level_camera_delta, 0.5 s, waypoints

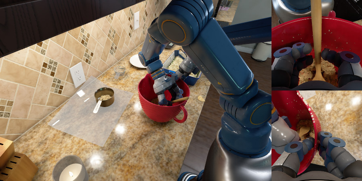R 195 433 582, -51 86 -7, 54 38 75, 1, tips 0 -13 116, 15 10 120, -15 11 120. L 162 466 465, 47 65 -60, -74 -7 -67, 17, tips 0 21 108, 15 -19 109, -15 -19 109. Camera 1491, 1 66 75, 100 -1 0

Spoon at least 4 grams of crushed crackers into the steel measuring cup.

R500500500500500500499t500507496i500498499m499497499 L500500500500500500483t500492497i500507497m500507498
